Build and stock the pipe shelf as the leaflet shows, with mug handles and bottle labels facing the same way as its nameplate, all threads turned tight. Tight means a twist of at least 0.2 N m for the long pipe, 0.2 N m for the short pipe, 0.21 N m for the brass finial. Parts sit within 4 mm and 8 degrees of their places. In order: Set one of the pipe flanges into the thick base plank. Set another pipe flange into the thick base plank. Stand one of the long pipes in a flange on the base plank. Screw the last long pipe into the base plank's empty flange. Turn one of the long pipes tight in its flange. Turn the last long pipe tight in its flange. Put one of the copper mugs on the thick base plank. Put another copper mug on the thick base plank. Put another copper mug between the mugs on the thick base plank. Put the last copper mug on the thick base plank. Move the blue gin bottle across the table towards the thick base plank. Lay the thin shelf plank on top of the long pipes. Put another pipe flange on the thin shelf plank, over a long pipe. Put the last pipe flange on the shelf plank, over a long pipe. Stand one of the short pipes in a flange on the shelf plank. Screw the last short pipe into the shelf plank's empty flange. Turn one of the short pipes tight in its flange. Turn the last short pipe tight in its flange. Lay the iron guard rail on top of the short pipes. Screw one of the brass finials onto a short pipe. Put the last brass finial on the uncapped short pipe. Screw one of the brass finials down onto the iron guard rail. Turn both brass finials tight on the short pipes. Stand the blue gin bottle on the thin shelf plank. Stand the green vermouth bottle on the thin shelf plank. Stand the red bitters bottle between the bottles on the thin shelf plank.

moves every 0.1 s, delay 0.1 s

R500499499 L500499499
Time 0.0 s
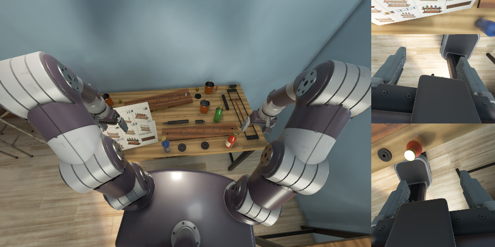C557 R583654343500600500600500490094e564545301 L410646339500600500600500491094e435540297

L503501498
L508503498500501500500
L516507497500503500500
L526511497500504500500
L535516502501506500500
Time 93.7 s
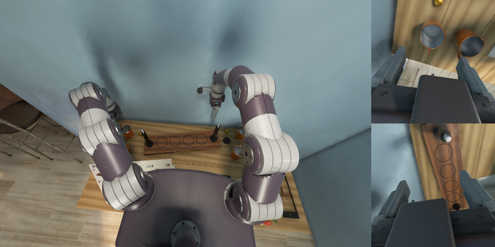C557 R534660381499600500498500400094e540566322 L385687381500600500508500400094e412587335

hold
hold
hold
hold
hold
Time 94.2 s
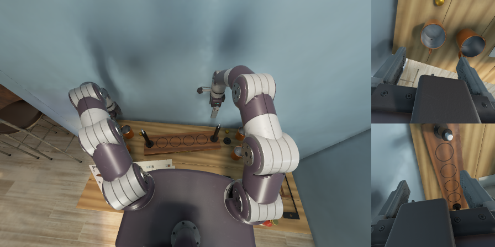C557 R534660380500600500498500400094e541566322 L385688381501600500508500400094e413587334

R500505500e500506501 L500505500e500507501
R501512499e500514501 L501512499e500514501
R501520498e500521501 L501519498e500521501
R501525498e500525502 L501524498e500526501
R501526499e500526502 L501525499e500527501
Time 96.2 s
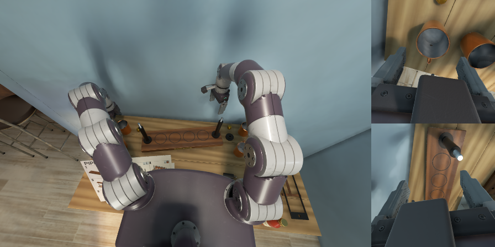C557 R541651380500600500540500409094e543561319 L384688380500600500509500400094e413587334

R548499497500460500500
R549499497500460499500
R549500496500460499500
R546502496500461500500
R545505497500461500500
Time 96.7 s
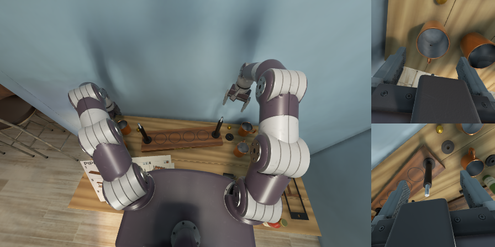C557 R565650379499600500591501459094e554561318 L384688380500600500509500400094e413587334

R542511497500461499500
R539516497500460499500
R535523497501460500500
R531528497501461500500
R528534498501460499500
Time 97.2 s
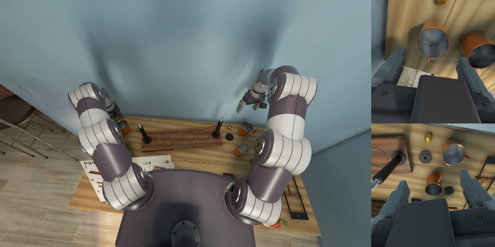C557 R585659378499600499596501530094e566566321 L384688380500600500509500400094e412587334

R525538498500460499500
R523541498500460499500
R522542498501461500500
R520537498501465500500
R517531498501471499500
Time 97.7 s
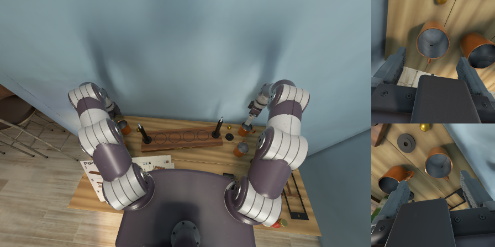C557 R598679377499600499553502585094e575580325 L384688380500600500509500400094e412587334

R512522498501479499500
R507514498501487499500
R503506499501494500500
hold
hold
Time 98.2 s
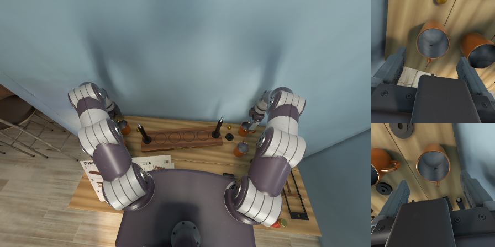C557 R602688377500600500527500596094e578588327 L384688380500600500509500400094e412587334

R500500499500500499500
hold
hold
L500499499
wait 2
R500503499 L500503499
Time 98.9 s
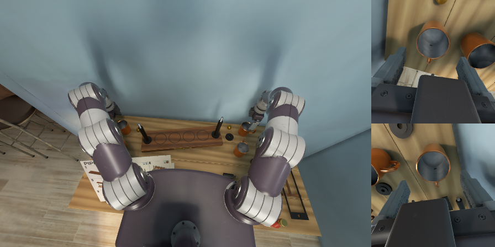C557 R602688377500600500527500596094e578589327 L384688380500600500509500400094e412587334

R499508500 L501509499
R499517500500500501500 L501518499501500499500
R499524501 L502524499
R499529500 L501529499
R499530500501499500500 L501529499
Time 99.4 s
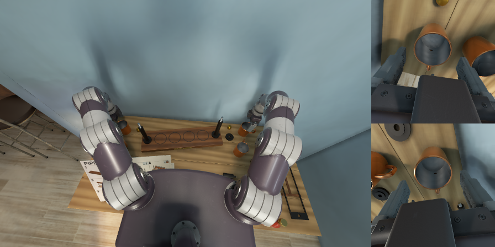C557 R602696378499600499527501596094e579594329 L384696380501600500509500400094e411592335

R500524499 L500523499
R500517499501500500500 L500517499
R500511498 L500512499
R500508498 L501508499
R500504499 L501504499
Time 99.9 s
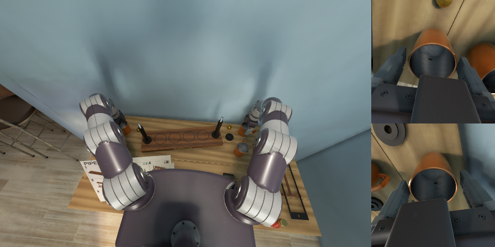C557 R601707378499600500527500596094e580604330 L384707380501600500509500400094e411602336

hold
L500499499
R500500499500500500469 L500498499500500500469
hold
hold
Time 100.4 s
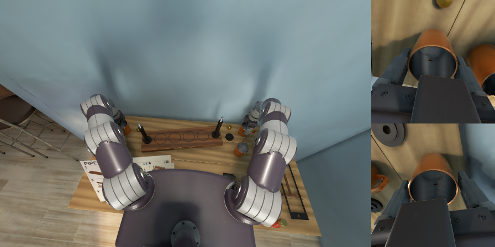C557 R601708378499600500527500596079e580605330 L384708380501600500509500400079e411603336

R501499499
hold
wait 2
R500494499 L500495499
R500487498 L500489499
R499475498 L500480499
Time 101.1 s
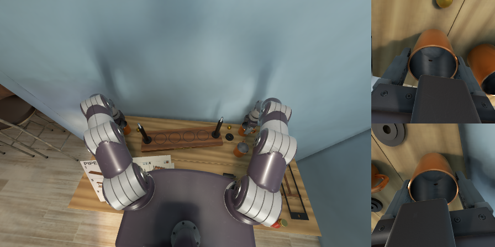C557 R602706378499600500527500596078e580604330 L384707380501600500509500400079e411603336

R497467496500501500500 L502473499500499500500
R488465487500505500500 L510470499500496500500
R477469476500509500500 L521472500500491500500
R469474468500513500500 L533477502500486500500
R464477465499514501500 L541482503500482500500
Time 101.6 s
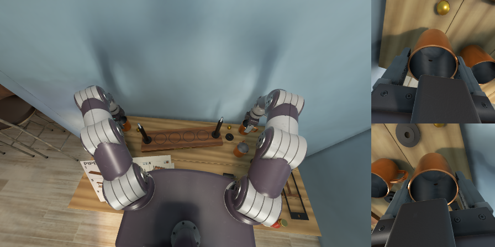C557 R595691371500600501535499593078e576587326 L390694381500600501518501402079e414591335

R463478463499515501500 L547484503499480500500
R462478463499515501500 L547484503500479500500
R460479464499515501500 L547485502500479499500
R457480466499515501500 L548485502500479499500
R454484470499515501500 L548485501500480499500
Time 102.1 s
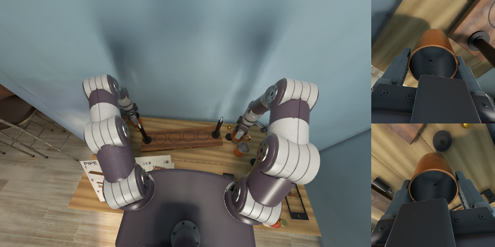C557 R575681353500600501559499580078e565567316 L414686383499600501553501415079e428579337

R451488474499516501500 L547486500500479499500
R448492479499516501500 L541488499500474499500
R445495483499515501500 L534490497500469500500
R444499489499515501500 L529491495500466500500
R444502495500516501500 L528492493500466499500
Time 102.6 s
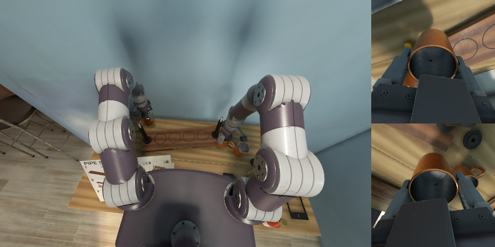C557 R549676342501600500579499561078e549558309 L435680382499600501586501449079e441572336

R445506503500516501500 L526494492500466499500
R447510511500516501500 L524496490500467499500
R451514520500516501500 L522502484500472499500
R455516527501515502500 L520507478500479500500
R458518532501515502500 L515515470500488500500
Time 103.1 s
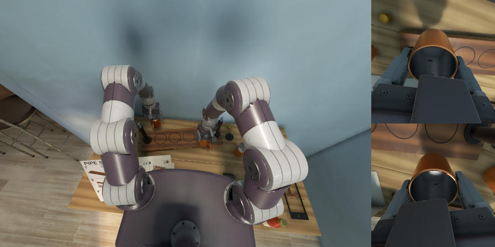C557 R522682348501600500594499535078e532563313 L447680377499600501600501503079e449568334

R460518532501515501500 L510521465
R464516529501513501500 L506522467
R469514525501511501500 L503518472
R479509518501508501500 L502511481
R487505511501505500500 L502506488
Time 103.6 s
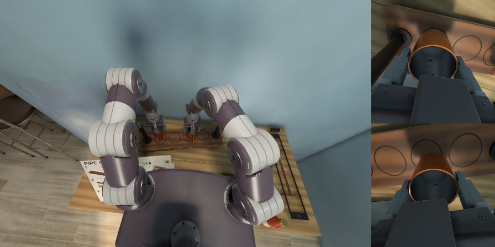C557 R504690362500600499599500512078e521577322 L451690362499600501600501510079e452569332

R495502505 L501502494
R498500501 L501500497
R500499499
hold
R501500499 L501499499
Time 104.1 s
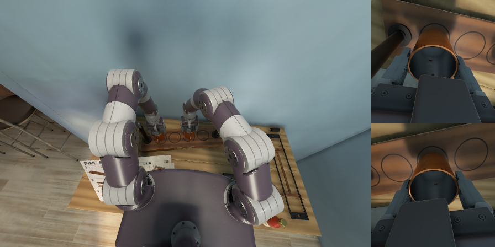C557 R501691364500600500600500510078e519580324 L451692360499600500600501510079e452570332

R500504499500501501500 L502504499
R500510500 L502510499499500499500
R500513500 L502513500
R500513500 L501513500
R500511499 L501511499
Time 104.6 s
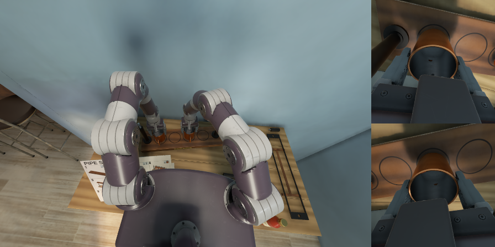C557 R501696365500600500600500509078e519584325 L452696360500600499600500510079e452573334

R500508499 L501508498
R501504498 L501504498
hold
hold
hold
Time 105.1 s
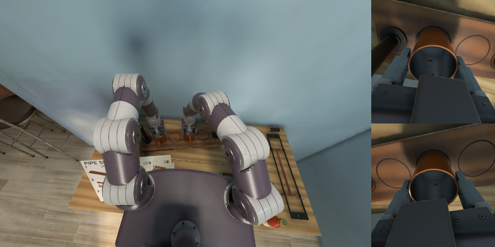C557 R501699365499600500600501509078e518587326 L452699360500600500600500510079e452577336

R501499499 L501499500
hold
hold
L500499499
L501499499
hold
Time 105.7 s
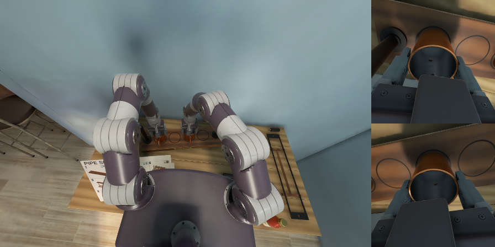C557 R501699365499600500600501509078e518586326 L452699360500600500600500510079e452577336

hold
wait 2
R501499499500500500510 L500499499500500500510
R501499499500500500505 L500499499500500500505
hold
L501499499
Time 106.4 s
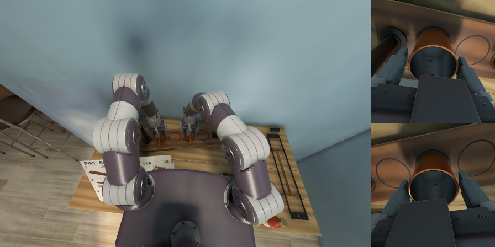C557 R501699365500600500600500509087e518586326 L452699360500600500600500510083e452577336

R500497499 L501497499
R500493499 L501495498
R500484499 L500489498
R500473499 L500481498
R507469494500503500500 L500473501500501500500
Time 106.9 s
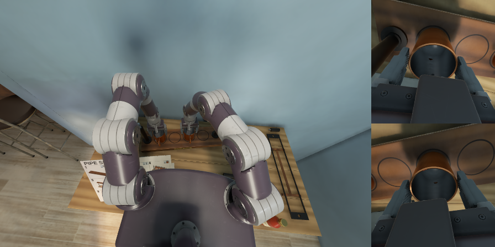C557 R501696365500600500600500509083e518584325 L452697360500600500600500510084e452575335

R519474486500509500500 L501469504500502500500
R531484478500515500500 L501472514500509500500
R540493472500520500500 L500479528500519500500
R545499470499522500503 L493487535500527501500
R547501472499523500500 L483492532500530501500
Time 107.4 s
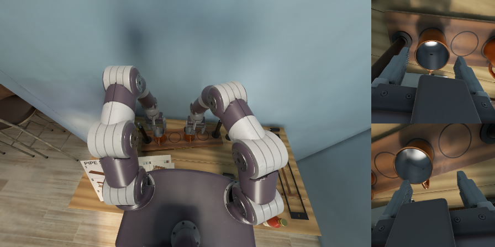C557 R512686357499600501599501489083e526571320 L452684367500600500600500496084e452567332

R548501475499523500500 L472495523500530500503
R550501478499523499500 L462497514500529500500
R552501481499523499505 L457498509501528500500
R554502485500523499500 L455499507501528500500
R553502489500523499500 L456499507501528501500
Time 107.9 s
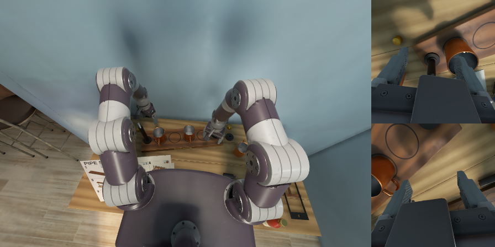C557 R537686345499600500587501450089e541566316 L436682378501600499583499445087e442571335

R554502492499523499500 L456499507500528501500
R555501496499523499506 L456500505500528501507
R555501501500523499500 L456501503501528501500
R554501507500523499500 L458505496501528501500
R553501513500523498500 L462509487501528501500
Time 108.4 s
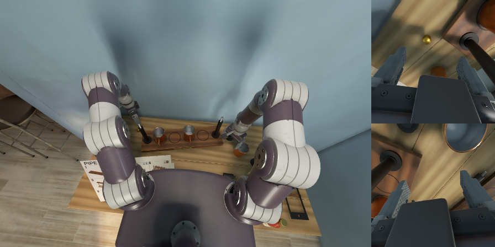C557 R565687343499600500559501419094e559566315 L413682382501600499545499411094e429576335

R548501516499521498500 L470511482500525501500
R541501515500518499500 L477510481500520501500
R532501512500514499500 L484507485500514501500
R522500508500509499500 L490505490501509500500
R512500504500505499500 L494502494500505500500
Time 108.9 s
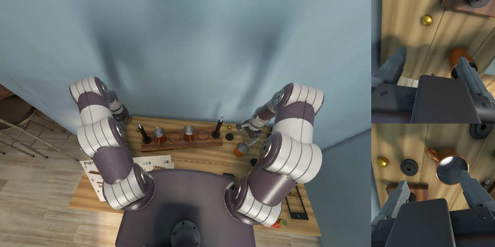C557 R587688350499600500527500404094e572571316 L398687375500600499506499400094e419579332

R505500501
hold
hold
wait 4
R500500500
hold
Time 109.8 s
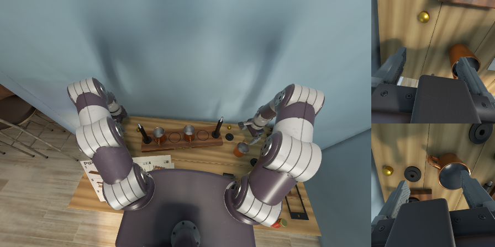C557 R590688352500600500523500403094e574573317 L397688373500600499502499400094e418579332

R500499499
hold
R500499499 B499500500
B491503500
B477508500
L499499496501500500500 B463514500
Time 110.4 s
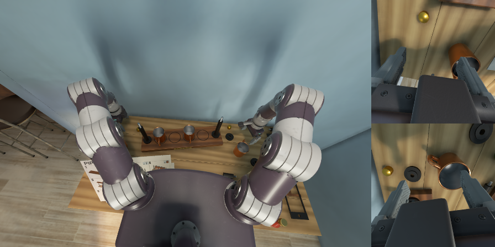C557 R590688351500600499523499403094e573573316 L396688373500600499502499400094e418579331

B454517501
B453517501
B458515501
B470511500
B485505500
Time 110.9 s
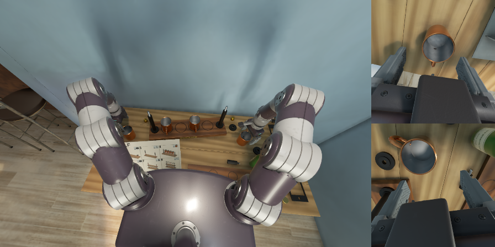C557 R591687353500600500523500403094e575573320 L397688374501600500502500400094e419579334

hold
hold
hold
hold
hold
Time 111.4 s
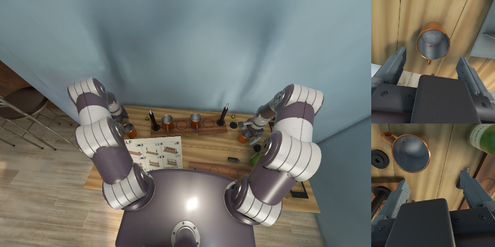C557 R590689352500600499523499403094e573573316 L396689373500600500502500400094e418579331

hold
hold
hold
R503502504 L501503500
R506505508 L501508499500501500500
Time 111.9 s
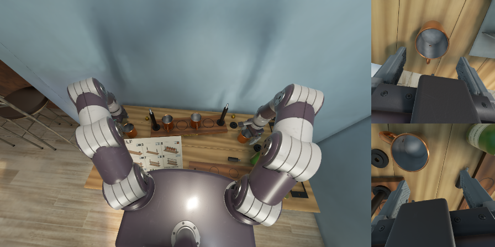C557 R590688352500600500523500403094e574573317 L397688373500600500502500400094e418579332

R513510517 L501517500
R517516525 L502524501500502500500
R516526524 L502528501
R512531518 L501528501
R507529509 L500523499501500501500
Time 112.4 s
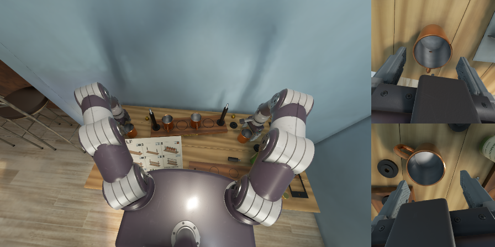C557 R596696361500600499523499403094e577584323 L397698374501600499499499400094e417587335

R502523502 L500516498
R500517499 L500511498
R500512499 L500508499
R500506500 L500504500
hold
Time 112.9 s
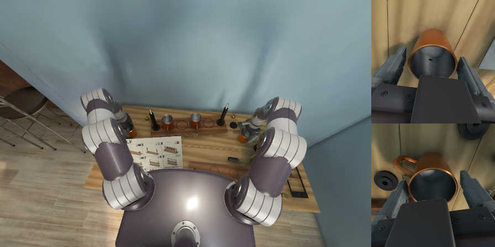C557 R598707364500600499523499403094e579595326 L397707374500600500499500400094e417594337

hold
R500499498500500500469 L500499498500500500469
hold
hold
hold
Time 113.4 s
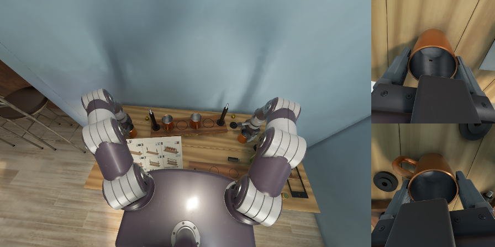C557 R598708364500600500523500403079e579595326 L397708374500600500499500400078e417595337

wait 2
R500494500 L501495499
R500486500 L501490499
R499474499 L500480499
R496467499501498500500 L501473498
R489471500500486500500 L508469496500497500500
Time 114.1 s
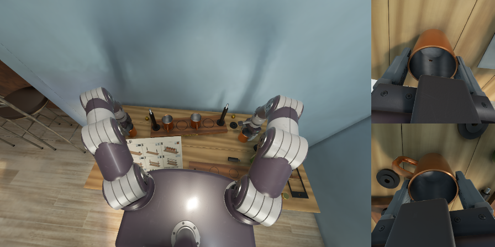C557 R598703364500600500523500403079e579591325 L397704374500600500499500400078e417592335

R482481501500472501500 L518471494500493500500
R477489502500464501500 L530476491500490500500
R474493502500461501500 L539480487500487499500
R472494501500459500500 L544483485500485499500
R471493502500459500500 L544483484500485499500
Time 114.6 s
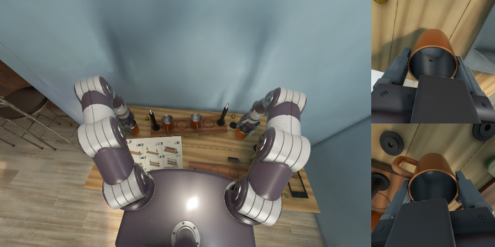C557 R588694365500600500566500425079e572582324 L408691370499600500513501401078e425577332

R471493502500460500500 L544483484499485499500
R471493502500459501500 L544483484499485499500
R471493502500459501500 L545483485500485499500
R471493502500460501500 L545483485500485499500
R471493502500460500500 L544482485499485499500
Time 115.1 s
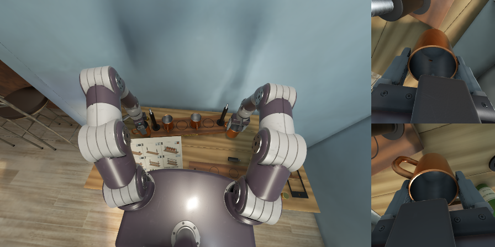C557 R573690366499600500600501490079e563578325 L431683363499600501540501408078e439565328

R471493502500459500500 L544483485499485499500
R472493503500459500500 L545484485500485499500
R473494504500460501500 L545485487500484500500
R474494506500460501500 L547487492500483499500
R476494509500459501500 L548492499500481499500
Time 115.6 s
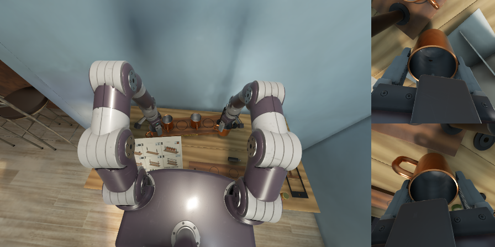C557 R558688368500600499580501560079e553575326 L454675356499600500564501423078e453556321

R479495513501460500500 L546499507500479499500
R481495516501460500500 L545505514500477499500
R482496518501459501500 L542510522500476499500
R484497520500459501500 L538513527500476499500
R487497523501460500500 L531517531501476499500
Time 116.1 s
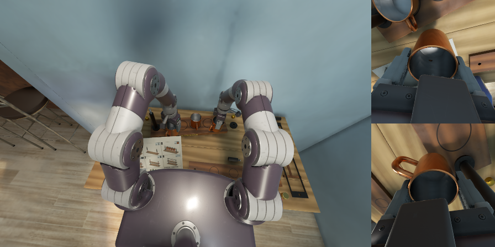C557 R546686376500600499517501599079e546577328 L477675361499600500588501453079e467560323

R488496525501460500500 L523520535501477499500
R488497525501460500500 L514522537501477499500
R488499524501462500500 L507522537501479499500
R490506519501469501500 L502520533501482499500
R494513513501479501500 L500516527501485500500
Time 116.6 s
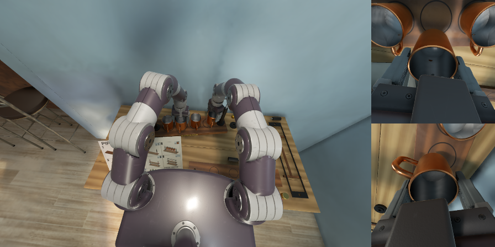C557 R540685388500600499447501585079e542585333 L488686378499600499600501492079e473577335

R497516506501489500500 L500511518501490500500
R499513501 L501507511501494500500
R500507498 L500502505501497500500
hold
hold
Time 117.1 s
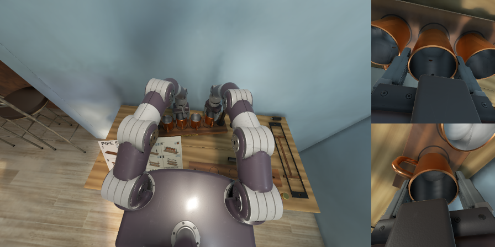C557 R538692392500600500431500572079e542593336 L488692387499600499600501509078e473586339

R500498499
R500499499 L500500499
R499504500500503501500 L501505499500500499500
R497509500500505501500 L501510498
R498512500 L500513498500501499500
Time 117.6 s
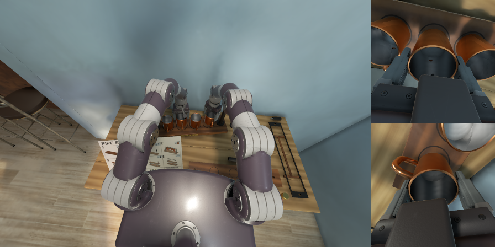C557 R538693392499600500432500573079e542594336 L489693388500600499600500509078e473587340

R499512499 L500513498
R500510498 L500511499
R500507498 L500508499
R500503499 L500504498
hold
